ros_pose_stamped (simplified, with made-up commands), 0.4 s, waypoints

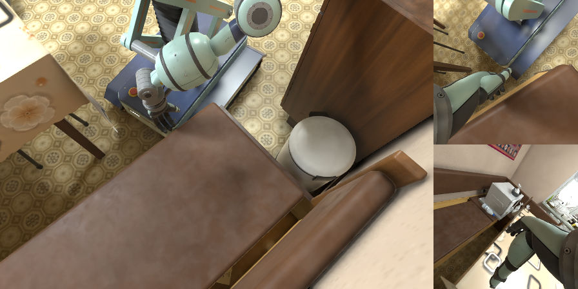R 532 10 997, 0 0 -100, 100 0 0, 96, tips 15 -12 123, 21 106 124, 4 106 125, -13 107 122. L 363 273 431, 17 68 -72, 17 70 70, 0, tips 64 -96 80, 23 -81 105, 5 -84 111, -13 -78 106. Camera 587 585 1241, -30 -21 -93, -57 82 0
right_pose: {position: {x: 0.5318, y: 0.0097, z: 0.9972}, orientation: {x: 0.707, y: 0.707, z: 0.000, w: 0.000}}
right_gripper: {position: 0.0960}
right_thumb: {thumb_x: 0.0149, thumb_y: -0.0120, thumb_z: 0.1231}
right_index: {index_x: 0.0211, index_y: 0.1056, index_z: 0.1242}
right_middle: {middle_x: 0.0039, middle_y: 0.1063, middle_z: 0.1253}
right_ring: {ring_x: -0.0126, ring_y: 0.1067, ring_z: 0.1216}
left_pose: {position: {x: 0.3630, y: 0.2728, z: 0.4313}, orientation: {x: 0.110, y: 0.920, z: 0.374, w: 0.047}}
left_gripper: {position: 0.0000}
left_thumb: {thumb_x: 0.0641, thumb_y: -0.0960, thumb_z: 0.0797}
left_index: {index_x: 0.0228, index_y: -0.0806, index_z: 0.1052}
left_middle: {middle_x: 0.0048, middle_y: -0.0843, middle_z: 0.1109}
left_ring: {ring_x: -0.0134, ring_y: -0.0781, ring_z: 0.1056}

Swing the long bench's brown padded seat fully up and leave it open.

left_pose: {position: {x: 0.3666, y: 0.2869, z: 0.3977}, orientation: {x: 0.107, y: 0.898, z: 0.423, w: 0.053}}
left_thumb: {thumb_x: 0.0637, thumb_y: -0.0962, thumb_z: 0.0797}
left_index: {index_x: 0.0228, index_y: -0.0804, index_z: 0.1054}
left_middle: {middle_x: 0.0047, middle_y: -0.0842, middle_z: 0.1109}
left_ring: {ring_x: -0.0134, ring_y: -0.0787, ring_z: 0.1062}
